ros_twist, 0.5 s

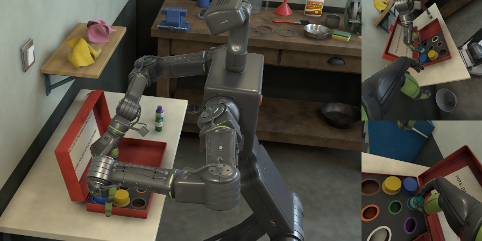R 398 172 924, 1 0 -100, 58 82 1, 14, tips 15 30 124, 23 58 126, 6 60 125, -10 43 56, -22 42 51. L 321 401 1003, 1 0 -100, -35 94 0, 63, tips 15 -8 125, 24 -85 126, 7 -86 126, -10 -40 66, -22 -39 60. Base. Camera -25 1432 1965, 12 -84 -53, -98 -17 5

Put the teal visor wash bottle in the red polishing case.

right_twist: {linear: {x: -0.001, y: 0.000, z: -0.024}, angular: {x: 0.00, y: 0.00, z: 0.00}}
right_gripper: {position: 0.000}
right_thumb: {thumb_x: 0.000, thumb_y: 0.000, thumb_z: 0.000}
right_index: {index_x: 0.000, index_y: 0.000, index_z: 0.000}
right_middle: {middle_x: 0.000, middle_y: 0.000, middle_z: 0.000}
right_ring: {ring_x: 0.000, ring_y: 0.000, ring_z: 0.000}
right_little: {little_x: 0.000, little_y: 0.000, little_z: 0.000}
left_twist: {linear: {x: 0.000, y: 0.000, z: 0.000}, angular: {x: 0.00, y: 0.00, z: 0.00}}
left_gripper: {position: 0.063}
left_thumb: {thumb_x: 0.000, thumb_y: 0.000, thumb_z: 0.000}
left_index: {index_x: 0.000, index_y: 0.000, index_z: 0.000}
left_middle: {middle_x: 0.000, middle_y: 0.000, middle_z: 0.000}
left_ring: {ring_x: 0.000, ring_y: 0.000, ring_z: 0.000}
left_little: {little_x: 0.000, little_y: 0.000, little_z: 0.000}
cmd_vel: {linear: {x: 0.000, y: 0.000}, angular: {z: 0.000}}
